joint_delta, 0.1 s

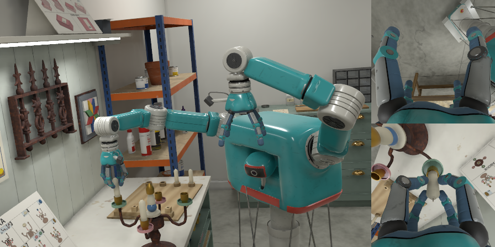R joints 100 44 -83 56 106 -95 80, 587 -229 278, -2 2 -100, 68 -73 -2, 27, tips 0 -20 123, 20 0 123, 0 21 123, -20 0 123. L joints 122 72 -74 91 -54 115 -35, 384 274 489, 0 0 -100, 0 -100 0, 126, tips 0 73 123, 73 0 123, 0 -73 123, -73 0 123. Torso joints 444. Base. Camera 1085 1179 774, -49 -85 -20, -85 51 -9

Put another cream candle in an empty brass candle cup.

R504499502494501494497505t500496500i504500500m500504500r496500500 B500500500
